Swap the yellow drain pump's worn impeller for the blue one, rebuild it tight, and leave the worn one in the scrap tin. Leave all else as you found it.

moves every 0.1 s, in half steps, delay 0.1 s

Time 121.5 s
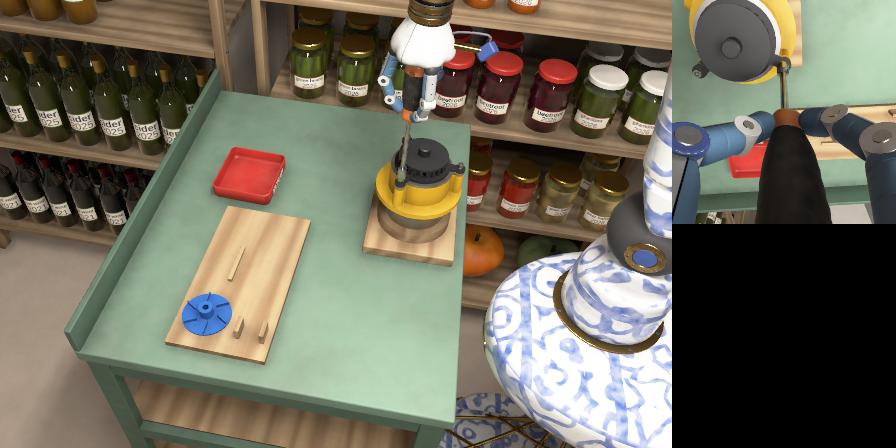C547 R534639442497600499445497416019t500485645i517510646m485509646e595559390

R497502500503376500500t502511495
R498502499501384498500t502511495
R498494499500426500500t502511495
R500488500500480500500t502511495
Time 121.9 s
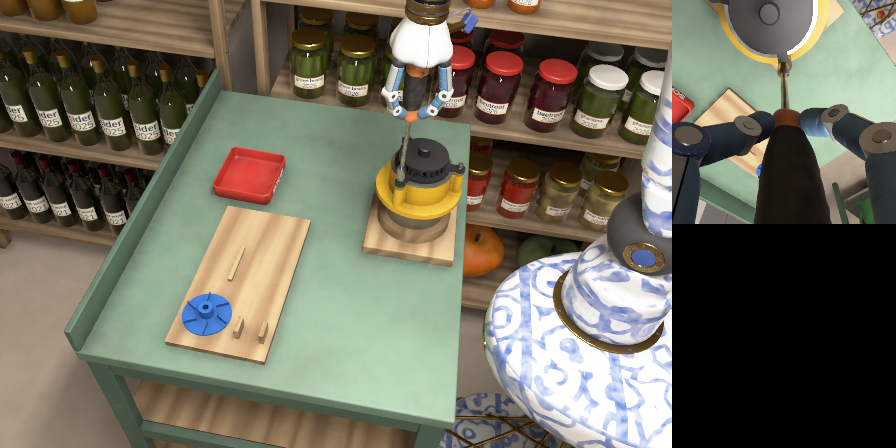C547 R534639442499600497518498402019t500485646i517510646m485509646e594559390

R502488501500544500500t502511495
R502494501500594500500t502511494
R502498501499618502500t502511494
R503498500499622502500t502511494
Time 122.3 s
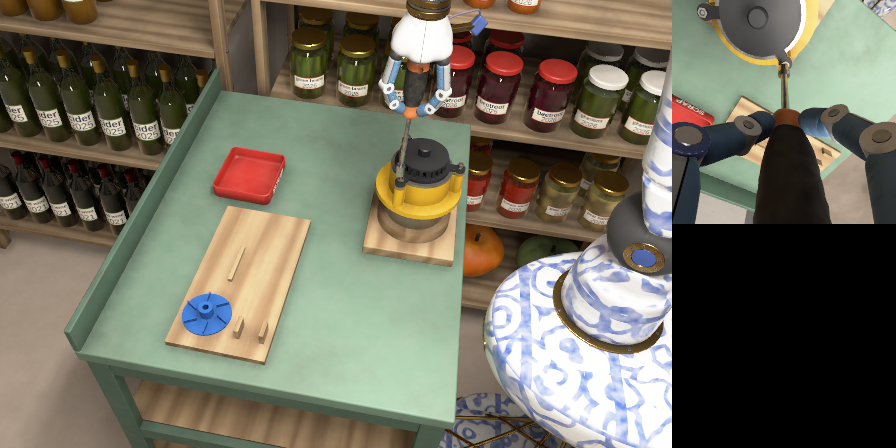C547 R534637442497600499464498407019t500485645i517510646m485509646e595559389

R501498498500622500500t502511495
R501498498500622500500t502511495
R501500498499622502500t502510495
R501500498499622502500t502511495
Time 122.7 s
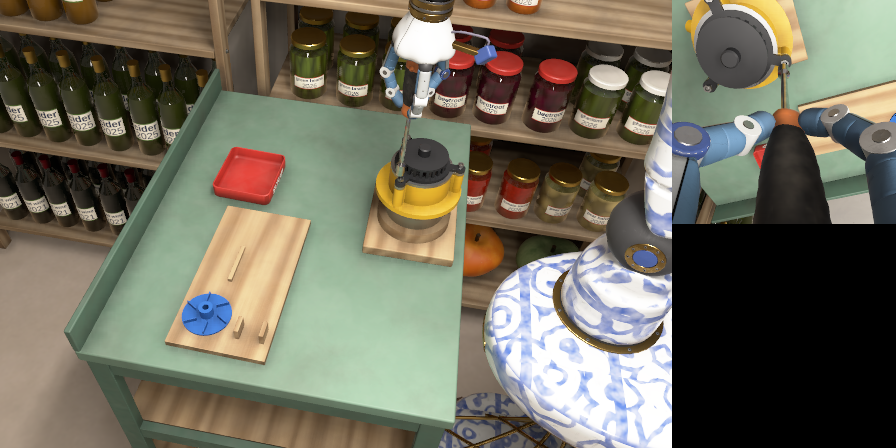C547 R534637442497600501405497469019t500485646i517510646m485509646e596558388

R501498498497624500500t502511495
R500498500497624500500t502511495
R500500500500622500500t502511495
R500500497500622500500t502511495
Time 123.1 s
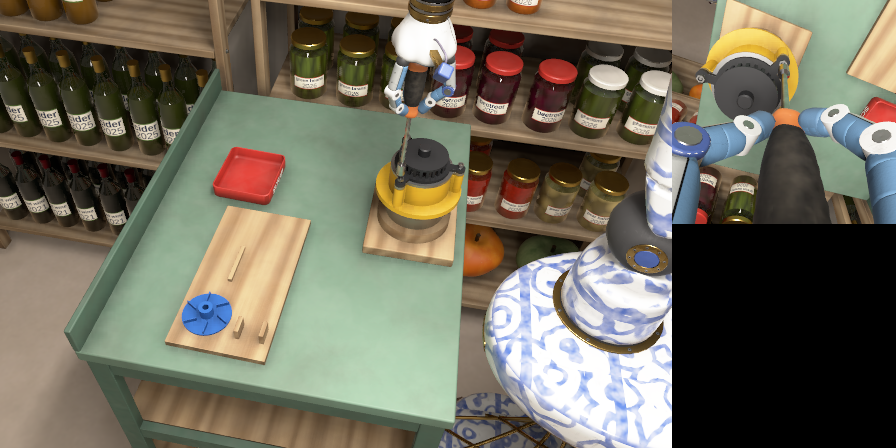C547 R534637442499600503417498556019t500485646i517510646m485509646e596558388

R500500497499622502500t502511495
R500498500499622502500t502511495
R500498500499622502500t502511495
R498500499500622500500t502511495
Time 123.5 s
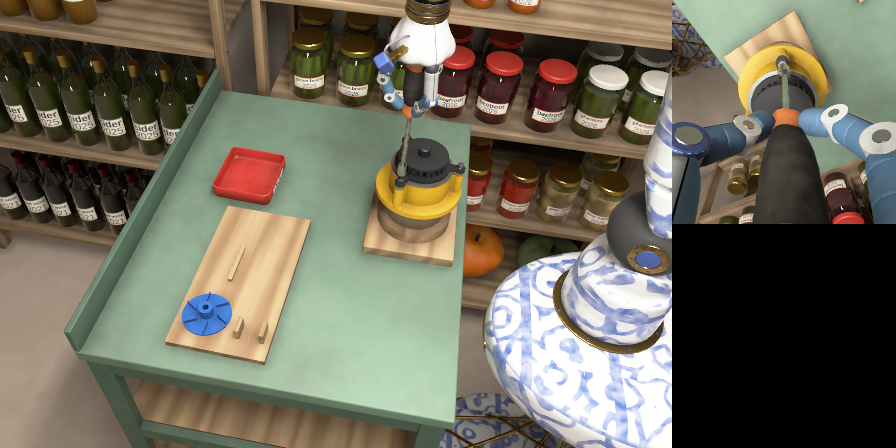C547 R534637441501600502491498600019t500485646i517510646m485509646e595558389

R498500499500622500500t502511495
R497498500499622502500t502511494
R497498500499622502500t502511494
R500500500500624500500t502511495m526492485
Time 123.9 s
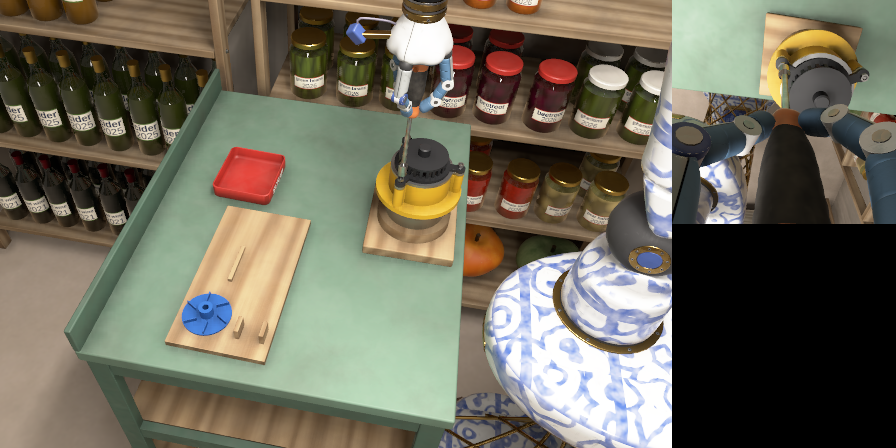C547 R534637441503600500572498569019t500485646i517510646m485509646e593559389

R500500500500622500500t502511495
R499498502499614502500t502511495
R499498502500572500500t502511495
R500500500500528500500t502511495
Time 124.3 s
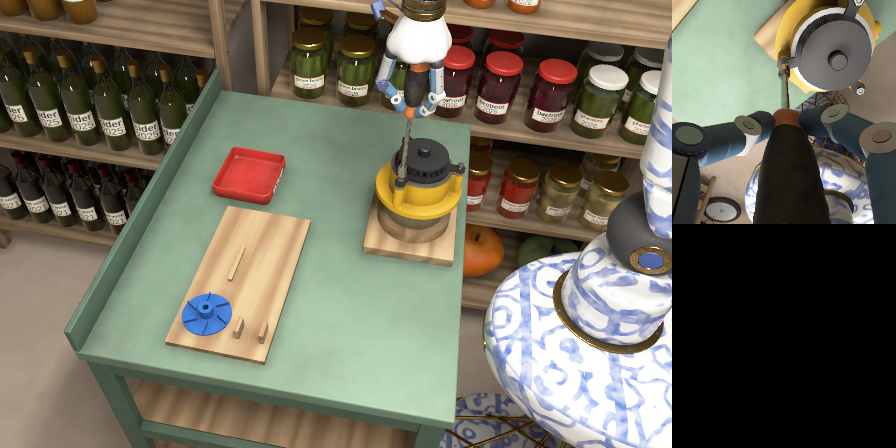C547 R534637441502600498600498501019t500485646i517510646m485509646e592559390

Rt502511495
R500498500t502511495
R500500500500504500500t502511494
R500508500500524500500t502511494
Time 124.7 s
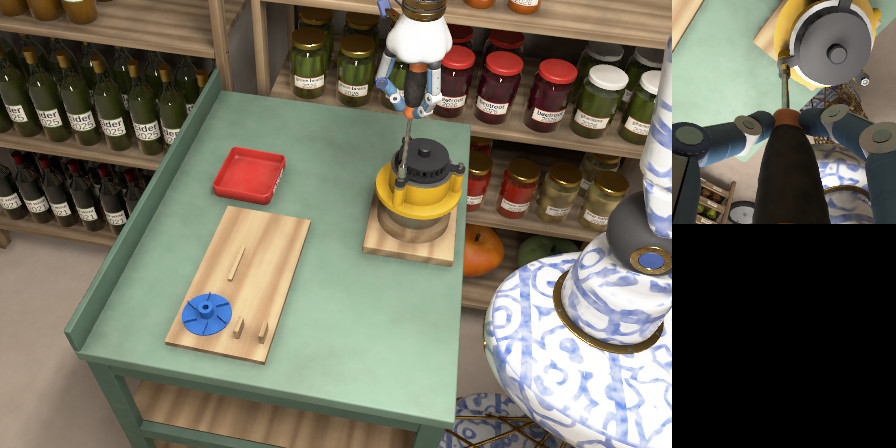C547 R534637441502600498600498498019t500485646i517510646m485509646e593559389

R500514500500536500500t502511494
R500510500500484500500t502511495
R500504500503420500500t502511495
R501502498503384500500t502510495
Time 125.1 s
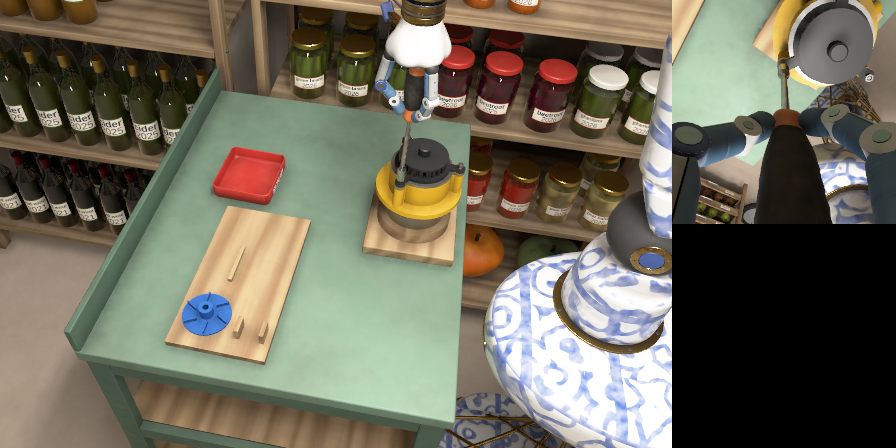C547 R534639441502600499599498510019t500485646i517510646m485509646e592559389

R501502498501376498500t502511495
R501502498501376498500t502511495
R503502500500376500500t502511495
R503502500498374499500t502511495
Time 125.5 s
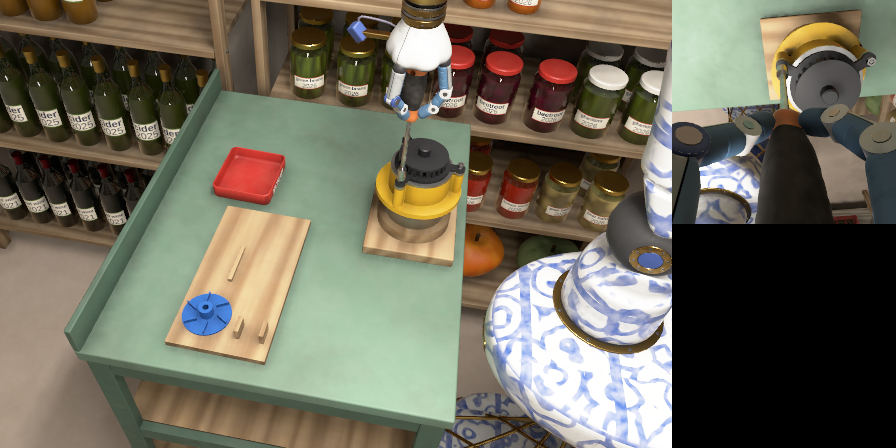C547 R534639441502600501555498584019t500485646i517510646m485509646e594559389

R502502501501374498500t502511495
R500502503501376498500t502511495
R502502501501376498500t502511495
R502502501500376500500t502511495
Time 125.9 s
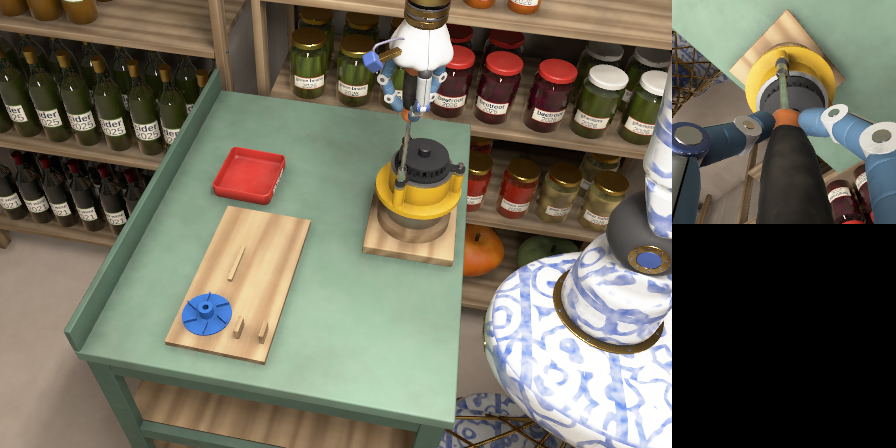C547 R534639441501600503469498595019t500485646i517510646m485509646e595558388

R502502501500374500500t502511495
R500502503501374498500t502511495
R500502503501374498500t502511495
R500502503501376498500t502511495
